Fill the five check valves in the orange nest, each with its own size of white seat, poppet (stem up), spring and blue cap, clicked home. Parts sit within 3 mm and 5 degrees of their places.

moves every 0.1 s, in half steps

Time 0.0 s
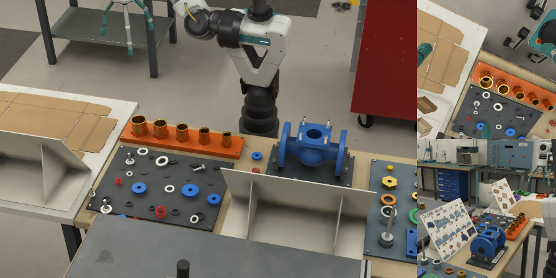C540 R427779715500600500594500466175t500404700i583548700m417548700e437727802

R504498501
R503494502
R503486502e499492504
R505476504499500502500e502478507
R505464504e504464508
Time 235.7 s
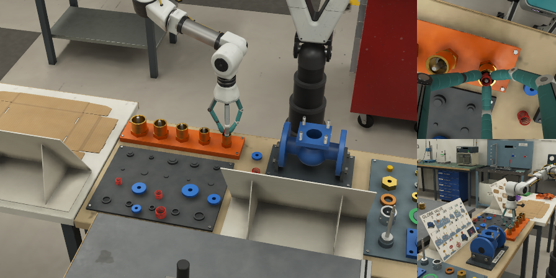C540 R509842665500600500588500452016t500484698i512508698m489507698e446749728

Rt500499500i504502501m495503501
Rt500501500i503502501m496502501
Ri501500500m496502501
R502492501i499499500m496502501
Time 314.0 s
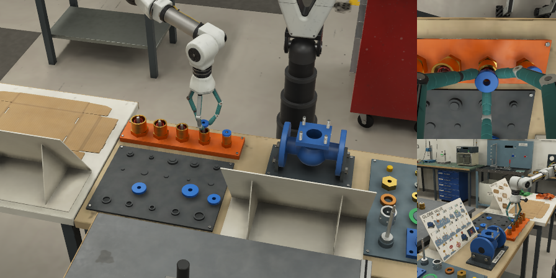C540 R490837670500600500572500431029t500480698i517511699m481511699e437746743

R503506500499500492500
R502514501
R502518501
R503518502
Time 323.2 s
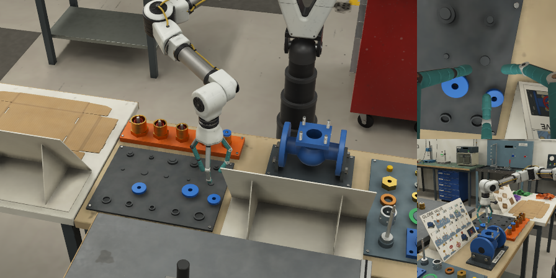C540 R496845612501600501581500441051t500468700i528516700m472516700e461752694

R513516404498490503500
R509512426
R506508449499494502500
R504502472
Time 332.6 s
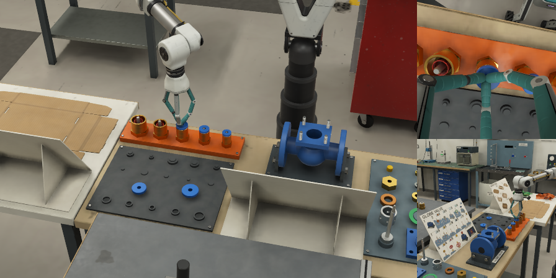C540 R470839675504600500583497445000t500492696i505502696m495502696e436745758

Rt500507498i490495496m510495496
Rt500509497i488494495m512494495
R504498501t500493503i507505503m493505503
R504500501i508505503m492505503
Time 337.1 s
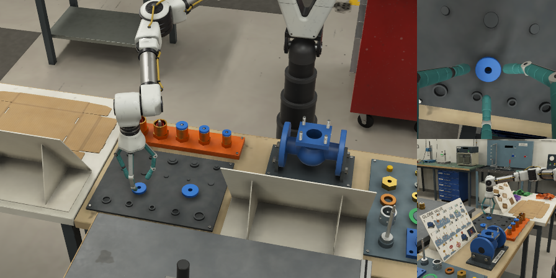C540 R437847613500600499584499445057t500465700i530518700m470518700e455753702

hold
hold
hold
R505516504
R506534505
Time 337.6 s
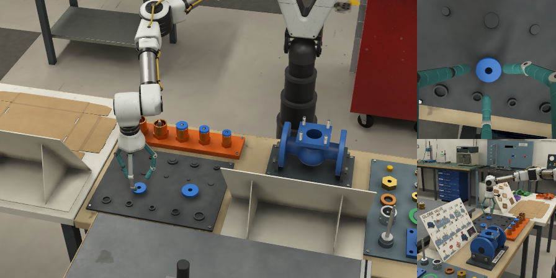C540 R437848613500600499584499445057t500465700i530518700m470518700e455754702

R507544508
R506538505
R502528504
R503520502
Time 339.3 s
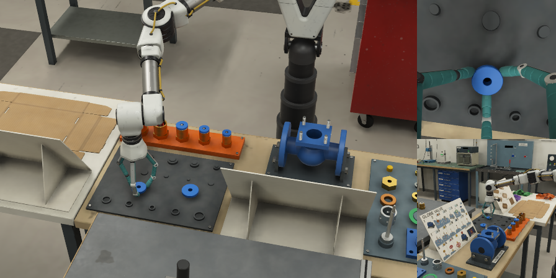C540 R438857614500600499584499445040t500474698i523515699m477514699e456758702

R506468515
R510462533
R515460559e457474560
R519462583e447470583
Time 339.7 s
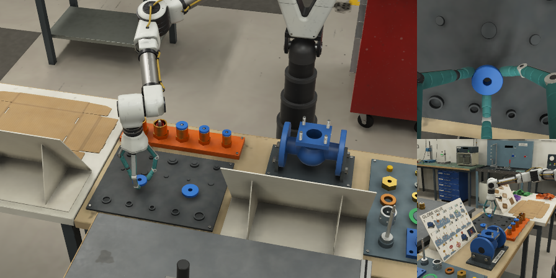C540 R439851618500600499584499445040t500474698i523515699m477514699e451755708

R523462601
R527464609
R529466613
R529466613
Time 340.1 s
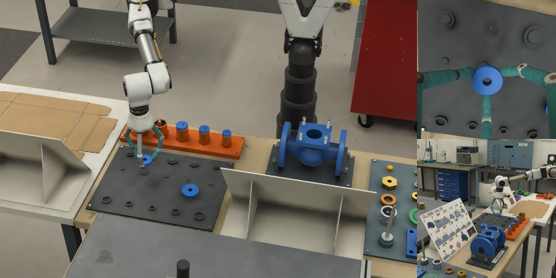C540 R442845637500600499584500445040t500474698i523515699m477514699e441750727

R529466613
R529466613
R529466613503500500500
R529466610
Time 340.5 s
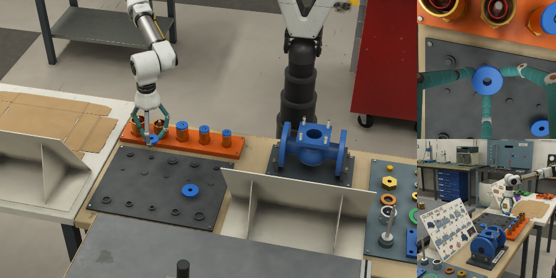C540 R447840657500600499584500445040t500474698i523515699m477514699e436746747

R527468606t500524493i467478486m533482487
R525474595
R522482583
R517492563
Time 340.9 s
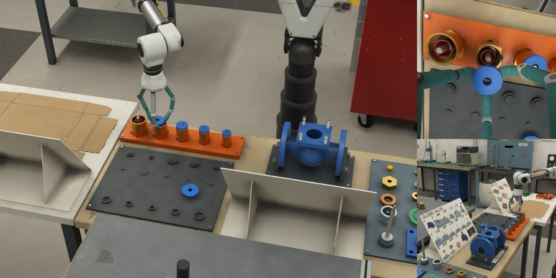C540 R451835674500600499584500445040t500474698i524514699m478514699e436743763

R512502544
R508506526
hold
hold
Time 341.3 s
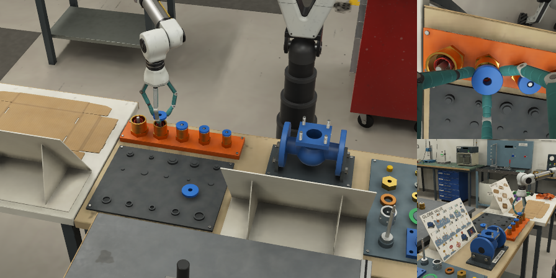C540 R452836680500600500584500445040t500474698i524514699m478514699e436742768

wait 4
R503496500
hold
hold
R498502496502500494500
R495506494501500488500i466479485
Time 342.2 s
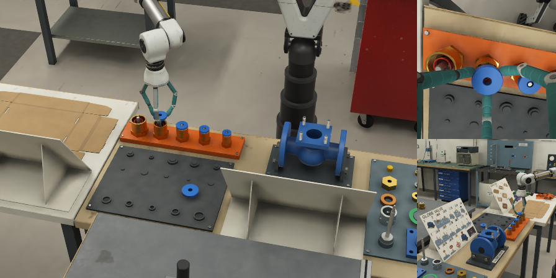C540 R452836680501600500584499445040t500474698i524514699m478514699e436742768

R495512494501500488500
R500516497
R502516501
R503514502
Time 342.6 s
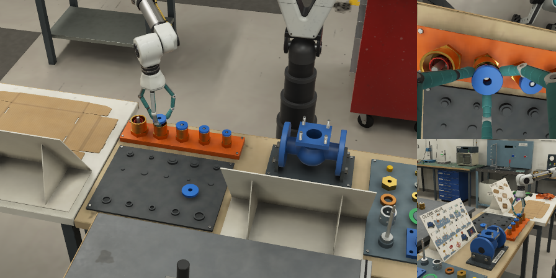C540 R451839679506600501583495445040t500474698i524514699m478514699e436743766

R502512501
R503508502
R502504501
hold
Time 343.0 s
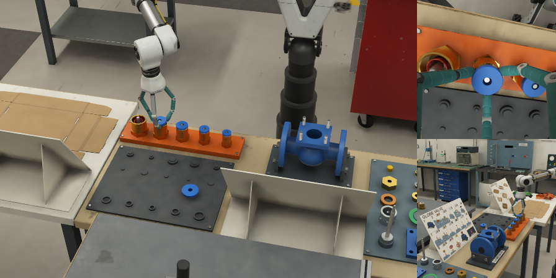C540 R451841679506600501583495445040t500474698i524514699m478514699e436743766

hold
R503502502t500528491i460476481m538478484
R503504502t500533488i454473476m543475479
R503506502t500534488i453472476m544475479
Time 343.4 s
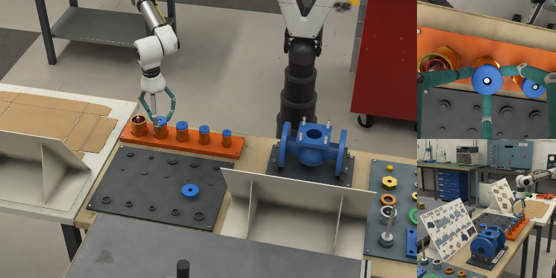C540 R451842679506600501583496445040t500474698i524514699m478513698e436743766

R502506501
R502506501i453472475
hold
hold
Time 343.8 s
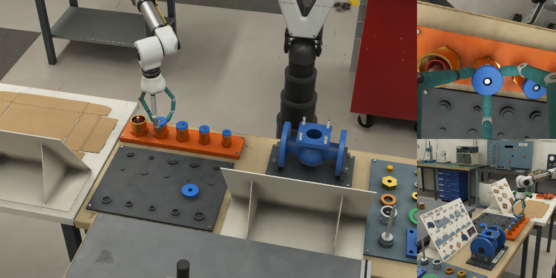C540 R451842679506600501583496445040t500474698i524514699m478514698e436744766

R502500501t500517495i475485491m523486492
R503498502t500499500i500500501m500500501
Ri501500500m499500500
R503494502t500499500i501501500m499501500
R503478502t500499500i501501499m499501499
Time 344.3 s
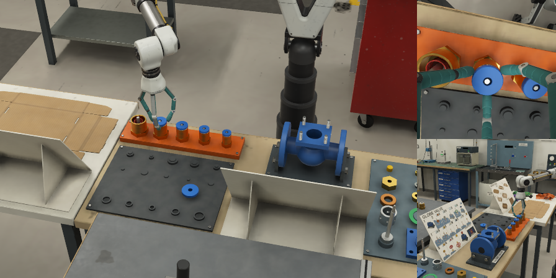C540 R451842679506600501583496445045t500472698i526516699m476515699e436744766

R502462501t500498500i501501500m499501500
R502464501t500497500i502501500m498501500
Rm497501500
Rt500498501i502501500m497501500
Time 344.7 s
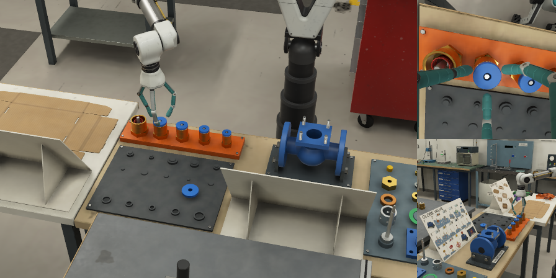C540 R451837679506600501583495445051t500469698i528517699m473516699e436743767

Rt500498501m497501500
Rt500498501
Rt500501501i498498500m501499501
Rt500507500i493495500m507496500
Rt500512500i490494500m510494500
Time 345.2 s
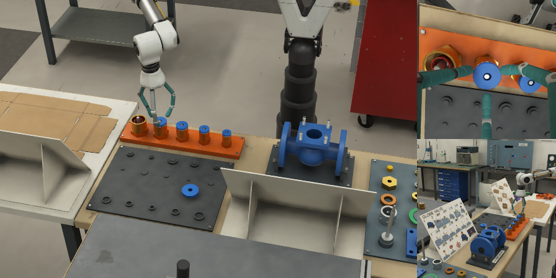C540 R451837679506600501583496445043t500472699i524514699m476515699e436743767

Rt500512500i490494500m510494500
Rt500511500i490494500m510494500
Rt500503499i496497499m504497499
Rt500515495i481489493m518489493
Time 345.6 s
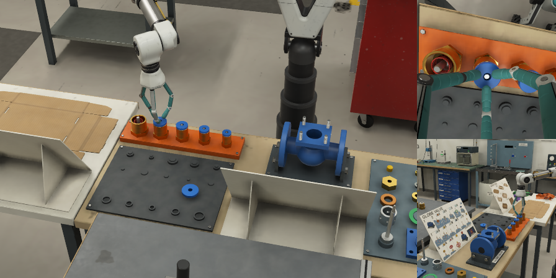C540 R451837679506600501583496445018t500484698i513507698m487508698e436743767

Rt500503501i498499501m503498501
Rt500508498i490494497m510494497
Rt500495502i506504503m495504503
R504498501m495503502
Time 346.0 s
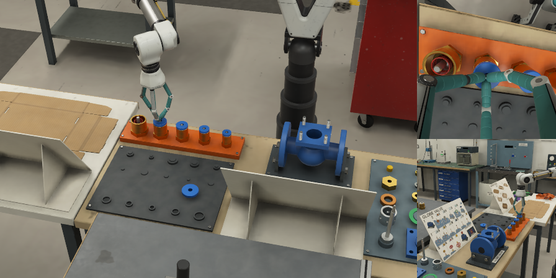C540 R451837679506600501583496445010t500488699i510506699m491506699e436743767

R504506501t500495502
R504516501
R503520502
R503522502
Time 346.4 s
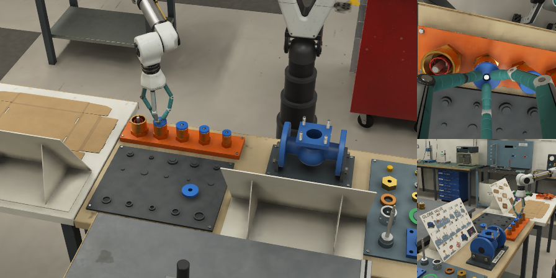C540 R451838679505600501583496445013t500487699i512507699m489507699e436743767

R503526502
R502530501t500501500i496498499m503498500
R502532501t500506498i490494496m509494497
R502536501t500513496i482490493m517490494
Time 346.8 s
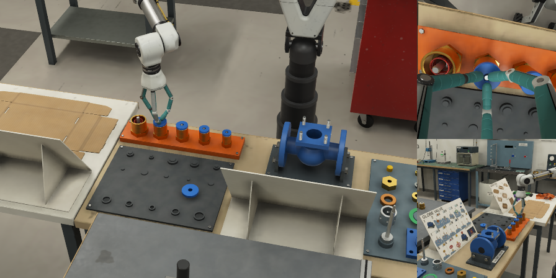C540 R451839679505600500583496445003t500489696i505503696m493505697e436743766

Rt500519494i478487490m523485490
Ri482490491m522485490
Ri487493493m521486491
Rt500513497i492496496m514487493
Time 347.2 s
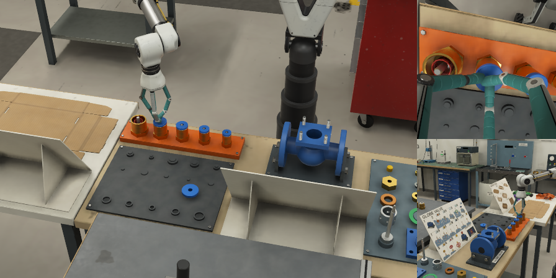C540 R450839679504600500583497445000t500492695i498498694m498507696e436743767

Rt500507500i498499499m508490496
Rt500504501i501501501m504492498
R508518499t500496503i509505503m496497500
R508506499t500482504i523514505m481505502
R508496499t500472504i532520505m471511503
R506484499t500470504i527517504m470514504
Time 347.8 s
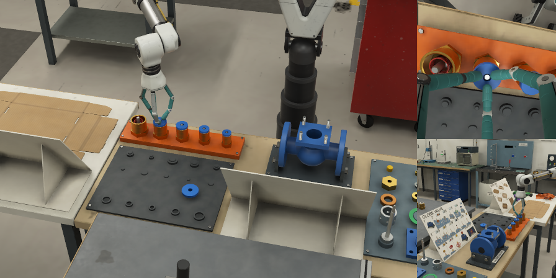C540 R452839679505600501584496445043t500472698i525515699m477514698e436743767

R507478490t500474503i518511501m476512502
R514472473t500494500i505503500m493503500
R525482444t500502500i500499500m501500500e496500446
R535496418499500502500t500505500m504498500
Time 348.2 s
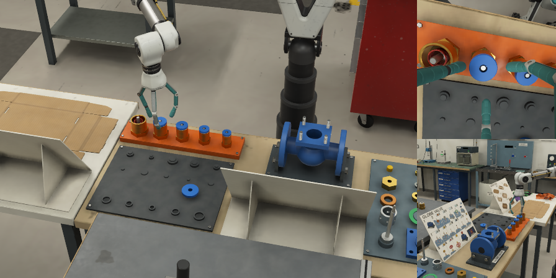C540 R453836675506600501583495445068t500459699i534520699m464520699e436743763

R543508394
R550518382499500504500
R552522376
R552524376499500504500
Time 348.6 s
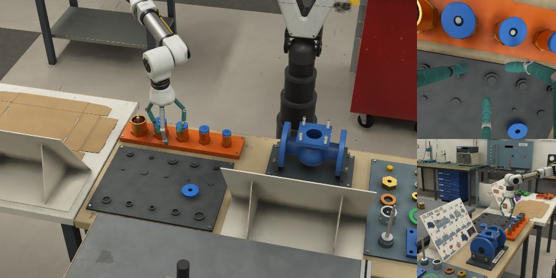C540 R461839655505600501583497445064t500462699i534519699m467519699e437747742

R551522375e535522373
R552522376498500503500e542520376
R552522376496500505500e550520379
R551522378e557520383
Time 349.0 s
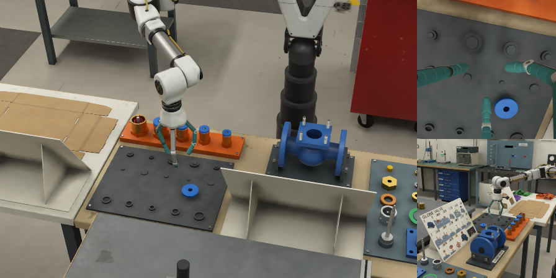C540 R471844630502600501584498445064t500462699i534519699m467519699e447751713

R546520387496500505500
R541516400
R533512424498502503500
R526508447
